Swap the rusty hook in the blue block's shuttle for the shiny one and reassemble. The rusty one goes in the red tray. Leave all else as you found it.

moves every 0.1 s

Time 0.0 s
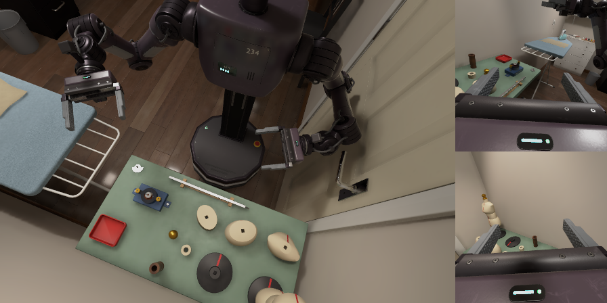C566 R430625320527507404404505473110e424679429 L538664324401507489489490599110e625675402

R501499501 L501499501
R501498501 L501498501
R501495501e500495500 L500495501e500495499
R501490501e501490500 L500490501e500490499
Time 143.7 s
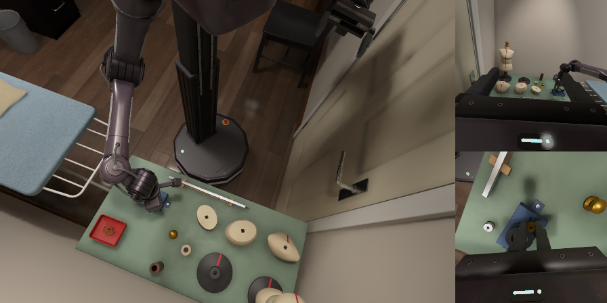C566 R454709291501600500522500403014e440629368 L580602372455508411411490544110e562612489

R500499502500532500509e529510509
R500499502500507500500e516505504
R499499501500478501500
R500499501500456501500
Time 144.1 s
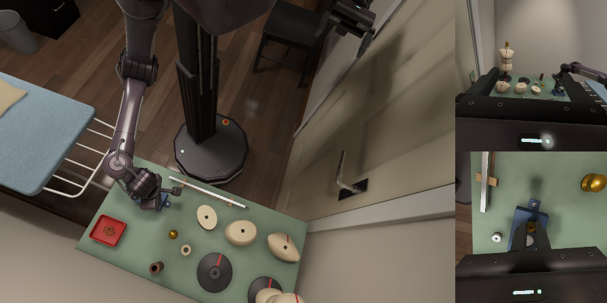C566 R454709291500600500508500400021e445631370 L580602372455507411411490544110e562613489

R500499501500446500500
R500500500500445499500
R501500500501445500500e465482481
R501499500501446500500
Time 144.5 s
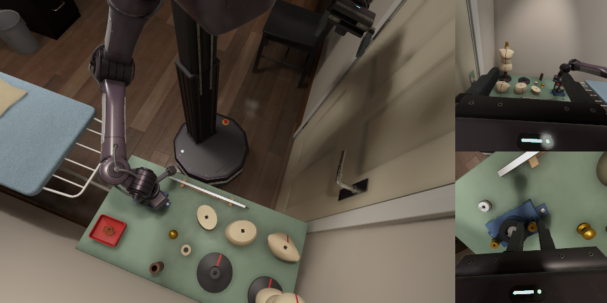C566 R454709291500600500579500439023e430624363 L580602372455507411411490545110e562613489

R500499501500446500500
R500499501500446499500
R500499501500446499500
R500499501500446500500
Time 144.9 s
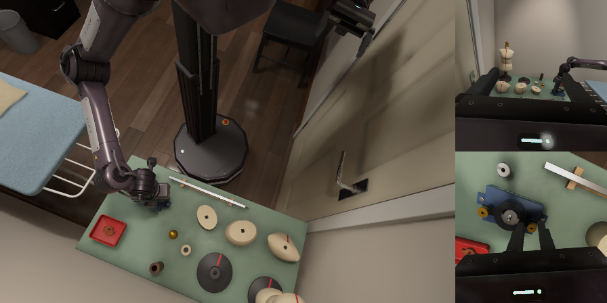C566 R454709291500600500598500518023e419615354 L580602372455507411411490544110e562612489

R500499501500446500500
R500499501500446500500
R500499501500446500500
R500499501500446499500
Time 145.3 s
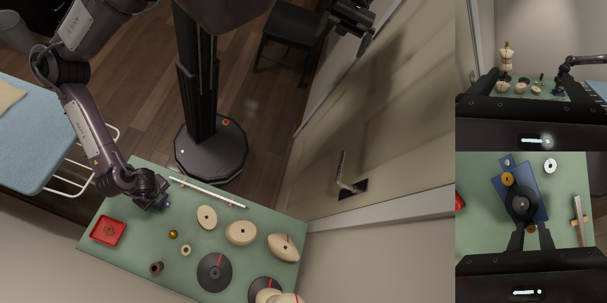C566 R454709291500600500553500585023e413606345 L580602372455508411411490544110e562612489

R500499501500446499500
R500499501500446500500
R500499501499446500500
R500499501499445500500
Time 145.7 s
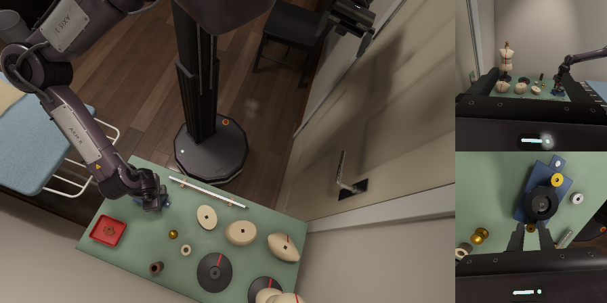C566 R454709291500600500473500596023e410597335 L580602372455508411411490544110e562612489

R500499501500445500500
R500499501500446500500
R500499501500446500500
R500499501500446500500
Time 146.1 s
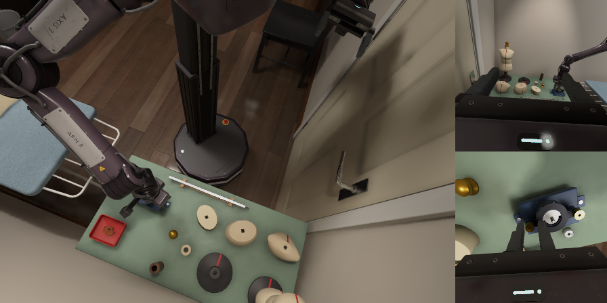C566 R454709291500600500410500544023e411590327 L580602372455508411411490544110e562612489

R500499501500446499500
R500499501500446499500
R500499501500446500500
R500499501500449500487
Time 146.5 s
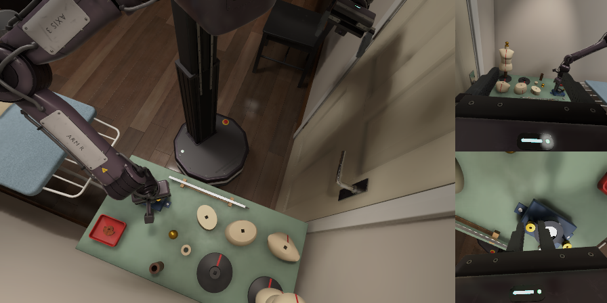C566 R454709291500600500407500463023e412585322 L580602372455508411411490544110e562612489

R500499501500469500500
R500499501499489500500
hold
hold
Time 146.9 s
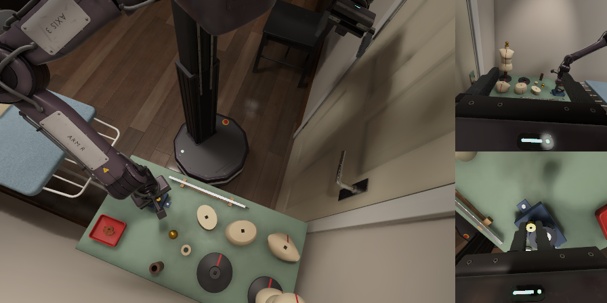C566 R454709291500600500421500438015e412584321 L580602372455508411411490544110e562612489

hold
hold
R500499501500501500495
hold
hold
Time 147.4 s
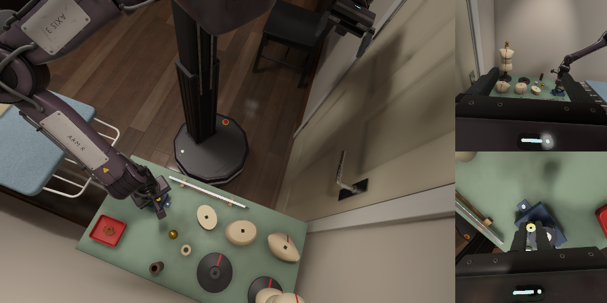C566 R454709291500600500421500439015e412584321 L580602372455508411411490544110e562612489

R500499501500523500500e498506506
R500499501500546500500
R500499501500554500500
R499499501500554500504
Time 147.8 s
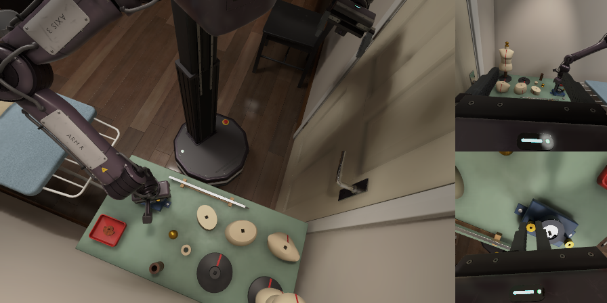C566 R454709291500600500400500490014e411587324 L580602372455508411411490544110e562613489

R499499501500554500500
R499499501500554500500
R499499501500555501500e499515516
R499499501500555501500
